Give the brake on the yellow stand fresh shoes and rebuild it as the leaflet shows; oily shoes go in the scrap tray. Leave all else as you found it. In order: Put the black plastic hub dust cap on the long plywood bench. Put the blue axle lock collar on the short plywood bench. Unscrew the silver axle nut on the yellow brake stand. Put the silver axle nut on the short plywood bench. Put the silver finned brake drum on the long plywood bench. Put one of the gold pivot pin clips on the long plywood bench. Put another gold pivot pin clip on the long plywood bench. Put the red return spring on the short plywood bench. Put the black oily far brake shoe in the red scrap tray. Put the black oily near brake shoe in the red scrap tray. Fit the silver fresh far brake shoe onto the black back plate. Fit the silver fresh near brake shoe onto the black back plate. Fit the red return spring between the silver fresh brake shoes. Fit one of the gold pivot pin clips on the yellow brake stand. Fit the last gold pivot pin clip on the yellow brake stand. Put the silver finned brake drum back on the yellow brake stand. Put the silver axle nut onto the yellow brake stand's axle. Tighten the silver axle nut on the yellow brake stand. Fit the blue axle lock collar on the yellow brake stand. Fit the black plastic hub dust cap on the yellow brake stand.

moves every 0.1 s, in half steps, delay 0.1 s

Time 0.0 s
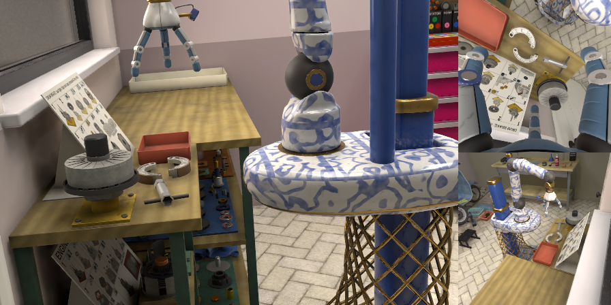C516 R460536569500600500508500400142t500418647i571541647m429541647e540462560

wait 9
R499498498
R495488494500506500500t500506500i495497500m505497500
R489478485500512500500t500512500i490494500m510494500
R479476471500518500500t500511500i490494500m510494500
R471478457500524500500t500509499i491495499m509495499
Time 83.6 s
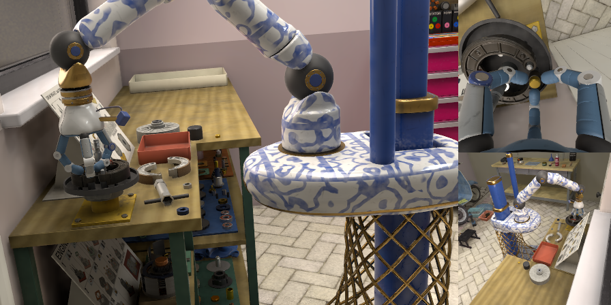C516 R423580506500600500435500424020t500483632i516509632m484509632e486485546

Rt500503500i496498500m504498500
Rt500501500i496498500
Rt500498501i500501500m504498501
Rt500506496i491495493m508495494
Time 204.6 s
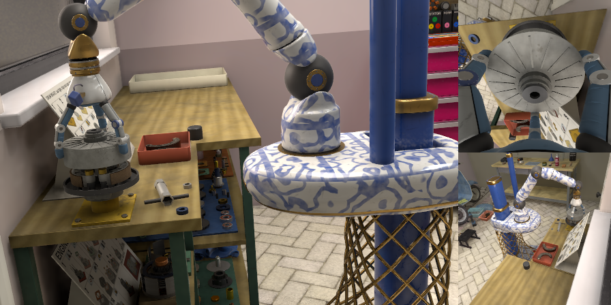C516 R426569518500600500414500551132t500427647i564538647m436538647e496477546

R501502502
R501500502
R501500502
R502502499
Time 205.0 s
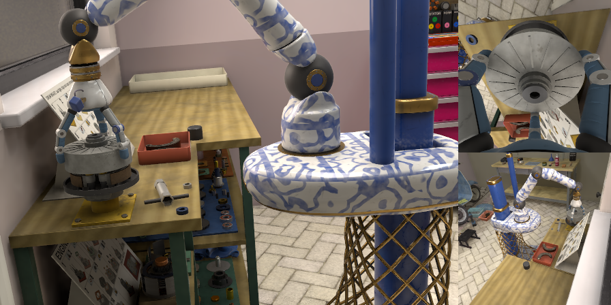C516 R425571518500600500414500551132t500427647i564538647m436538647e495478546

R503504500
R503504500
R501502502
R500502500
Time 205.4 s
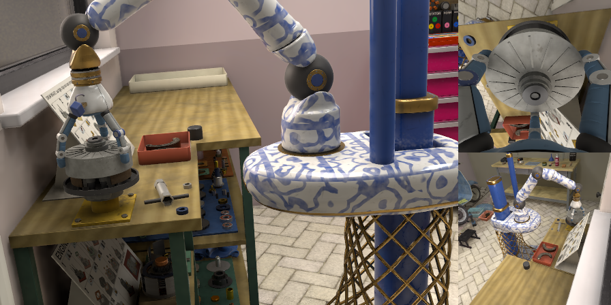C516 R426574518500600500414500551132t500427647i564538647m436538647e495478546

R501502502
R501502502
R501502502
R502502499
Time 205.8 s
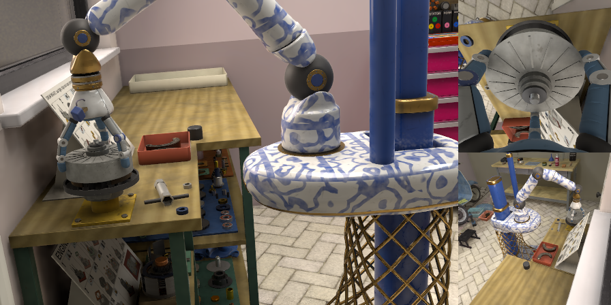C516 R426576518500600500414500551132t500427647i564538647m436538647e494479546

R502502499t499537501i450470497
R500502500t499537501
R501504502t499537501
R503504500t499537501
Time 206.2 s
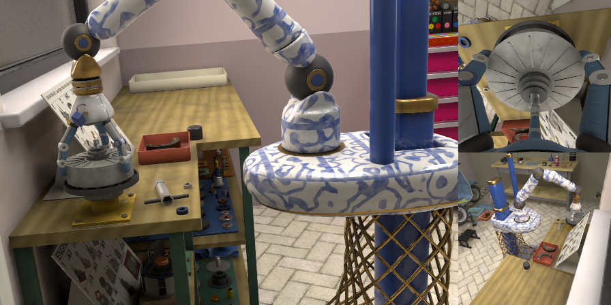C516 R425578518500600500414500551132t500427647i563538647m436538647e493480545

R503506500t499537501
R500492500t499537501m550468497
Rt499537501i451470497m551468496
Rt499537501m550469497
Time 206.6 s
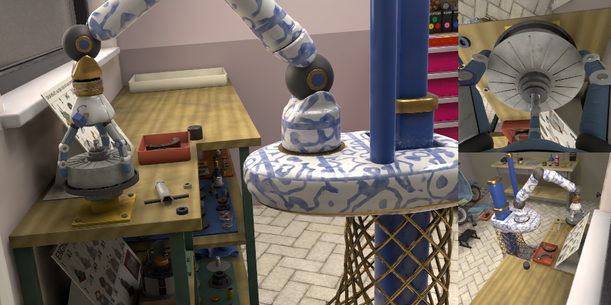C516 R426578518500600500414500551132t500427647i563538647m436538647e493480545

Rt499537501
Rt499537501
Rt499537501
R501500502t499526503i465479502m536477502
R501502502t500508502i490494503m510494503
R500504500t500499500i501500500m499500500
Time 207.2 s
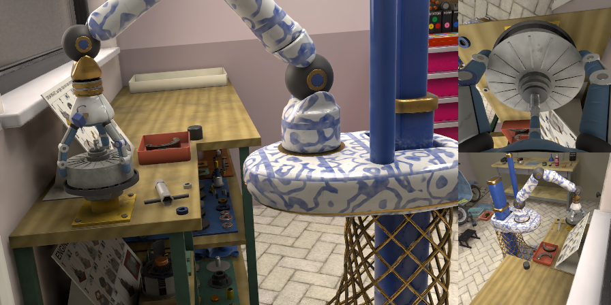C516 R426578518500600500414500551133t500426647i564538647m435538647e493480545

R500504500t500499500i501501500m499501500
Rt500499500i501501500m499501500
Rt500499501i501501501m499501501
Rt500494500i503501501m497501501
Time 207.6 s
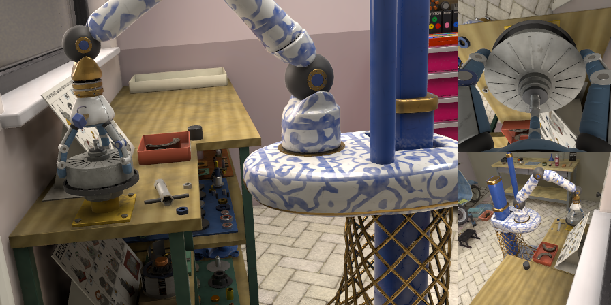C516 R426579518500600500414500551140t500423647i567540647m432540647e493480545

R500494500t500494500i503501500m497501500
R500484500i502500500
R502472499t500499500
R500462500i501500500
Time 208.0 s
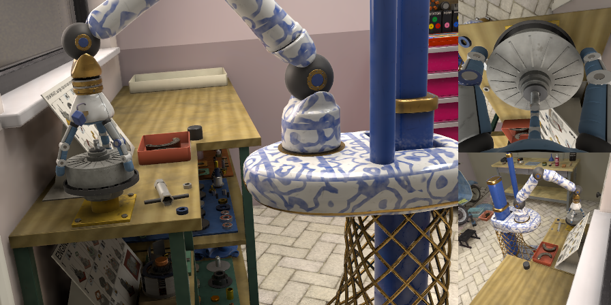C516 R426576518500600500414500551142t500417647i570541647m430541647e494479546

R500456500t500501500
R500462500
R500478500
R500492500
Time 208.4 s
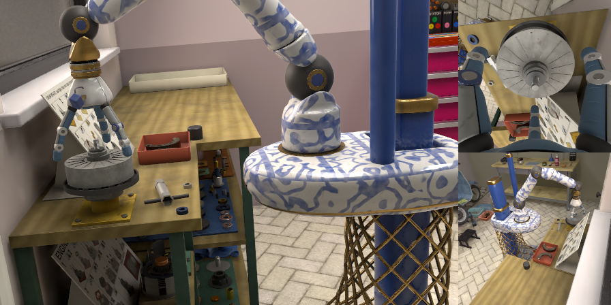C516 R426569518500600500414500551142t500418647i571541647m429541647e496477546

hold
hold
R500488500t500503500i498498500m502498500
R500474500t500509500i493495500m507495500
R501462502500498500500t500512500i491494499m510494500
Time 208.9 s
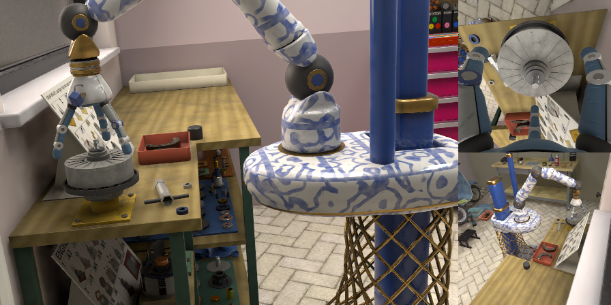C516 R426567518500600500414500551142t500420647i569540648m431540647e497477546

R502456503500494500500t500510500i492495499m509495500
R510452507500488500500t500507499i492495499m509495499
R522452516500484500500t500505500i491495500m509495500
R536470526502482499500t500505500i490494500m509495500
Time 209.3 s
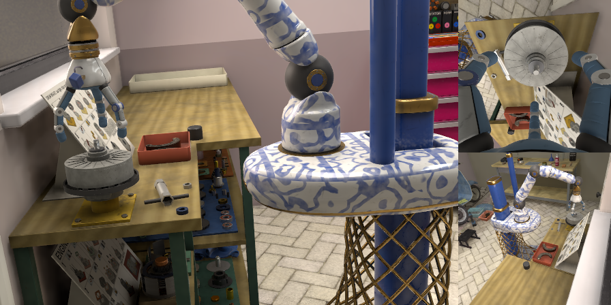C516 R427557519500600500411500545117t500433647i558533647m443533647e502473548

R548490532502478499500t500506500i490494500m510494500
R553510536500476500500t500507500i490494500m510494500
R551522537499474498500t500508500i490494500m510494500
R547530535500474497500t500508500i490494499m510494498
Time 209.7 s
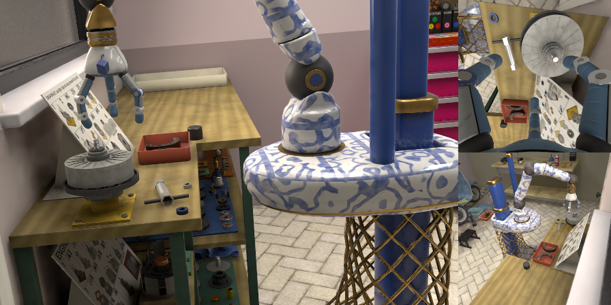C516 R437556526499600500405499530094t500440647i546526647m455526647e512468552

R546536533502472499500t500508500i490494494m510494494
R545538532500472500500t500508500i489494490m510494490
R544540530499472498500t500508500i489494488m511494488
R541544530502470499500t500511495i490494491m510494491
